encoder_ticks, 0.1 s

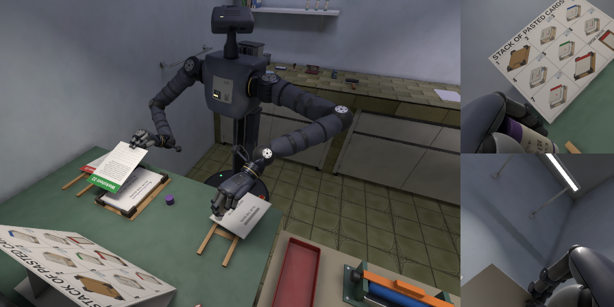R joints 34 41 -74 105 -89 -71 115, 567 -131 953, 100 6 -4, 4 6 100, 0, tips 15 40 124, 23 51 126, 7 52 125, -10 43 56, -22 42 51. L joints 78 81 -90 111 35 -27 56, 590 371 943, 43 -6 -90, -89 12 -44, 23, tips 15 -28 124, 23 -66 125, 6 -67 125, -10 -43 56, -22 -42 51. Torso joints 647. Base. Camera 922 656 1506, -63 -48 -61, -61 80 1
2431,2512,1207,3245,1038,1244,3359,0,15,40,124,23,51,126,7,52,125,-10,43,56,-22,42,51,2931,2966,1027,3306,2447,1741,2687,23,15,-28,124,23,-66,125,6,-67,125,-10,-43,56,-22,-42,51,647,0,0,2048

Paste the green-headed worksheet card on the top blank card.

2428,2425,1195,3196,1005,1236,3317,0,17,59,117,21,40,121,6,44,120,-10,43,56,-21,41,52,2931,2966,1027,3307,2447,1741,2687,8,16,-39,122,22,-60,123,6,-62,123,-10,-43,56,-21,-41,51,647,0,0,2048
